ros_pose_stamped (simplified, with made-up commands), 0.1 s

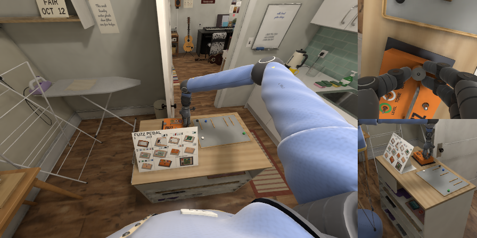R 821 -157 81, 0 0 -100, -99 -16 0, 18, tips 0 -22 175, 15 19 177, -15 18 177. Base. Camera 138 -17 867, 68 -9 -73, -13 -99 0
pose: {position: {x: 0.8206, y: -0.1565, z: 0.0809}, orientation: {x: -0.761, y: 0.649, z: 0.001, w: 0.001}}
gripper: {position: 0.0179}
thumb: {thumb_x: 0.0000, thumb_y: -0.0215, thumb_z: 0.1751}
index: {index_x: 0.0152, index_y: 0.0193, index_z: 0.1767}
middle: {middle_x: -0.0152, middle_y: 0.0184, middle_z: 0.1767}
base: {forward: 0.0000, left: 0.0000, turn_left: 0.000}

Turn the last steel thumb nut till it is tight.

pose: {position: {x: 0.8201, y: -0.1551, z: 0.0801}, orientation: {x: -0.886, y: 0.464, z: 0.002, w: 0.001}}
gripper: {position: 0.0176}
thumb: {thumb_x: 0.0000, thumb_y: -0.0217, thumb_z: 0.1754}
index: {index_x: 0.0152, index_y: 0.0196, index_z: 0.1767}
middle: {middle_x: -0.0152, middle_y: 0.0188, middle_z: 0.1766}
